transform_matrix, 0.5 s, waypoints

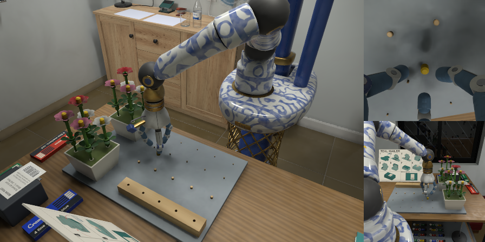R 461 -164 843, -1 0 -100, -68 -73 1, 38, tips 0 -30 146, 21 12 146, -22 13 146. Base. Camera 968 263 1426, -67 -44 -60, -54 84 -1
matrix: 0.734 -0.679 -0.008 0.461 -0.679 -0.734 -0.003 -0.164 -0.004 0.008 -1.000 0.843; gripper: 0.038; thumb: 0.000 -0.030 0.146; index: 0.021 0.012 0.146; middle: -0.022 0.013 0.146
base: 0.000 0.000 0.000

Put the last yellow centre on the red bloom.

matrix: 0.734 -0.679 -0.008 0.461 -0.679 -0.734 -0.003 -0.164 -0.003 0.008 -1.000 0.821; gripper: 0.023; thumb: 0.000 -0.021 0.147; index: 0.016 0.009 0.146; middle: -0.016 0.009 0.146
base: 0.000 0.000 -0.001
